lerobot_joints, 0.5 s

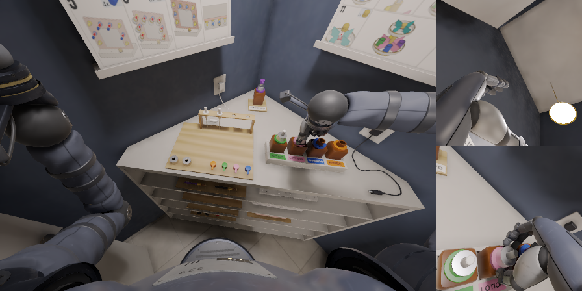R joints 119 62 -125 128 -120 88 -67, 470 -321 990, 1 0 -100, 69 -73 0, 38, tips 15 21 124, 24 73 125, 6 74 125, -10 40 65, -21 39 59. L joints 31 13 8 141 -27 1 108, 344 219 1435, 32 -63 70, 20 -68 -71, 96, tips 15 12 123, 21 -106 124, 4 -106 125, -13 -107 122, -28 -104 102. Torso joints 687. Camera 126 -3 1392, 62 -3 -78, -4 -100 0
{"right_j1.pos": 119.4, "right_j2.pos": 62.0, "right_j3.pos": -124.7, "right_j4.pos": 127.8, "right_j5.pos": -119.5, "right_j6.pos": 88.4, "right_j7.pos": -67.1, "right_grip.pos": 39, "right_thumb_x.pos": 14.8, "right_thumb_y.pos": 20.5, "right_thumb_z.pos": 124.2, "right_index_x.pos": 23.9, "right_index_y.pos": 73.1, "right_index_z.pos": 125.4, "right_middle_x.pos": 5.9, "right_middle_y.pos": 73.6, "right_middle_z.pos": 124.8, "right_ring_x.pos": -9.9, "right_ring_y.pos": 40.5, "right_ring_z.pos": 65.4, "right_little_x.pos": -21.2, "right_little_y.pos": 38.9, "right_little_z.pos": 59.2, "left_j1.pos": 30.6, "left_j2.pos": 12.6, "left_j3.pos": 7.5, "left_j4.pos": 140.6, "left_j5.pos": -26.5, "left_j6.pos": 1.0, "left_j7.pos": 108.3, "left_grip.pos": 100, "left_thumb_x.pos": 15.1, "left_thumb_y.pos": 12.0, "left_thumb_z.pos": 123.1, "left_index_x.pos": 21.1, "left_index_y.pos": -105.7, "left_index_z.pos": 124.2, "left_middle_x.pos": 4.0, "left_middle_y.pos": -106.2, "left_middle_z.pos": 125.3, "left_ring_x.pos": -12.5, "left_ring_y.pos": -106.9, "left_ring_z.pos": 121.5, "left_little_x.pos": -28.1, "left_little_y.pos": -104.4, "left_little_z.pos": 102.2, "t1.pos": 687.5}

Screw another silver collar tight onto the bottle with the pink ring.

{"right_j1.pos": 119.7, "right_j2.pos": 81.9, "right_j3.pos": -122.5, "right_j4.pos": 126.6, "right_j5.pos": -114.0, "right_j6.pos": 56.3, "right_j7.pos": -135.6, "right_grip.pos": 32, "right_thumb_x.pos": 14.8, "right_thumb_y.pos": 25.6, "right_thumb_z.pos": 124.3, "right_index_x.pos": 23.9, "right_index_y.pos": 68.1, "right_index_z.pos": 125.4, "right_middle_x.pos": 5.9, "right_middle_y.pos": 69.6, "right_middle_z.pos": 124.8, "right_ring_x.pos": -9.9, "right_ring_y.pos": 40.5, "right_ring_z.pos": 65.2, "right_little_x.pos": -20.8, "right_little_y.pos": 39.0, "right_little_z.pos": 59.3, "left_j1.pos": 30.5, "left_j2.pos": 12.6, "left_j3.pos": 7.5, "left_j4.pos": 140.6, "left_j5.pos": -26.6, "left_j6.pos": 1.0, "left_j7.pos": 108.3, "left_grip.pos": 100, "left_thumb_x.pos": 15.1, "left_thumb_y.pos": 12.0, "left_thumb_z.pos": 123.1, "left_index_x.pos": 21.1, "left_index_y.pos": -105.6, "left_index_z.pos": 124.2, "left_middle_x.pos": 4.0, "left_middle_y.pos": -106.2, "left_middle_z.pos": 125.3, "left_ring_x.pos": -12.5, "left_ring_y.pos": -106.9, "left_ring_z.pos": 121.5, "left_little_x.pos": -28.1, "left_little_y.pos": -104.4, "left_little_z.pos": 102.2, "t1.pos": 687.5}
